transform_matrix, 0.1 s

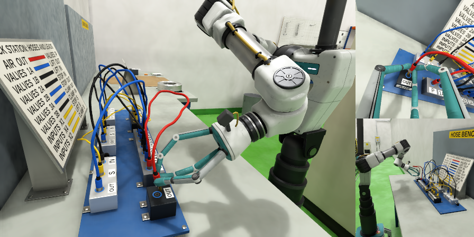R 608 186 96, 85 -12 -51, -14 -99 0, 6, tips 0 -17 198, 5 4 196, -5 3 196. Base. Camera 682 523 354, -29 -89 -35, -96 29 6
matrix: 0.504 -0.140 0.852 0.608 -0.070 -0.990 -0.121 0.186 0.861 0.002 -0.509 0.096; gripper: 0.006; thumb: 0.000 -0.017 0.198; index: 0.005 0.004 0.196; middle: -0.005 0.003 0.196
base: 0.000 0.000 0.000

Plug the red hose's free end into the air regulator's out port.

matrix: 0.498 -0.137 0.856 0.610 -0.068 -0.991 -0.119 0.185 0.865 0.001 -0.503 0.093; gripper: 0.021; thumb: 0.000 0.014 0.184; index: -0.004 -0.018 0.187; middle: 0.003 -0.018 0.189
